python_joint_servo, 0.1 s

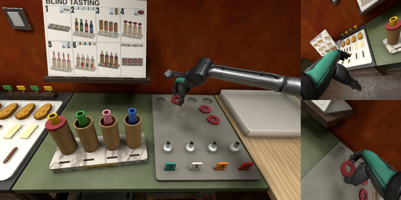R joints 90 70 -94 100 56 -57 57, 565 -357 135, 1 2 -100, 96 -26 1, 52, tips 15 13 125, 24 79 125, 6 79 125, -10 40 61, -21 40 55. L joints 79 99 -66 126 77 -62 32, 431 369 242, 0 0 -100, -100 0 0, 96, tips 15 12 123, 21 -106 124, 4 -106 125, -13 -107 122, -28 -104 102. Torso joints 273. Base. Head -22 33. Camera 125 -33 539, 72 -31 -62, -37 -93 3
right.servo_j([1.572, 1.225, -1.637, 1.750, 0.983, -0.992, 1.001])
right.gripper.move(0.052)
right.move_thumb(0.015, 0.013, 0.125)
right.move_index(0.024, 0.079, 0.125)
right.move_middle(0.006, 0.079, 0.125)
right.move_ring(-0.010, 0.040, 0.061)
right.move_little(-0.021, 0.040, 0.055)
left.servo_j([1.373, 1.721, -1.154, 2.203, 1.352, -1.084, 0.565])
left.gripper.move(0.096)
left.move_thumb(0.015, 0.012, 0.123)
left.move_index(0.021, -0.106, 0.124)
left.move_middle(0.004, -0.106, 0.125)
left.move_ring(-0.013, -0.107, 0.122)
left.move_little(-0.028, -0.104, 0.102)
torso.move(0.273)
base.move(0.000, 0.000, 0.000)
head.move(-0.376, 0.580)

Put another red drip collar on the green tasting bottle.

right.servo_j([1.656, 1.172, -1.653, 1.849, 0.982, -1.120, 1.107])
right.gripper.move(0.037)
right.move_thumb(0.016, 0.031, 0.122)
right.move_index(0.023, 0.069, 0.124)
right.move_middle(0.006, 0.071, 0.124)
right.move_ring(-0.010, 0.040, 0.059)
right.move_little(-0.021, 0.040, 0.053)
left.servo_j([1.376, 1.722, -1.149, 2.203, 1.357, -1.089, 0.563])
torso.move(0.270)
head.move(-0.374, 0.578)
